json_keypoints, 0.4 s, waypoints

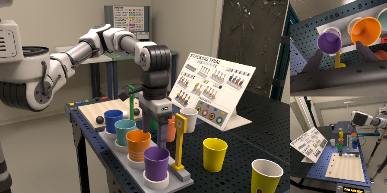R 534 -168 152, 0 0 -100, 7 100 0, 86. Base. Camera 214 -676 492, 47 81 -35, 87 -49 1
{"arm": {"points": [533.4, -168.5, 271.7, 529.8, -221.3, 151.6, 537.6, -115.3, 151.8]}, "base": [0.0, 0.0, 0.000]}

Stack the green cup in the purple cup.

{"arm": {"points": [579.9, -97.7, 299.1, 575.7, -150.2, 178.9, 583.5, -44.2, 179.3]}, "base": [-0.1, 0.2, 0.000]}
